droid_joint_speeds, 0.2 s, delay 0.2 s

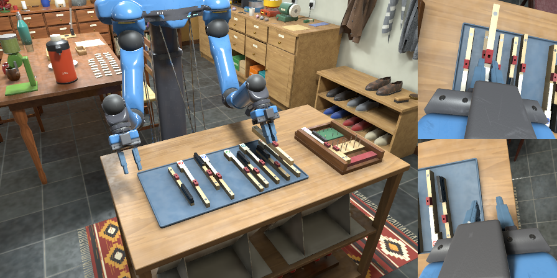R joints 22 33 100 14 -98 -17, 653 -395 128, 61 2 -79, 2 -100 0, 34. L joints -10 35 95 -5 -93 7, 702 127 119, 61 -2 -79, -2 -100 0, 13. Torso joints 546. Base. Camera 1559 -523 775, -78 35 -52, 43 90 -2

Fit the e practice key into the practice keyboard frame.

[0.00, 0.00, 0.00, 0.00, 0.00, 0.00, 0.63, 0.45, 0.05, -0.09, 0.27, 0.04, -0.35, 1.00, 0.000, 0.000, 0.000, 0.00]
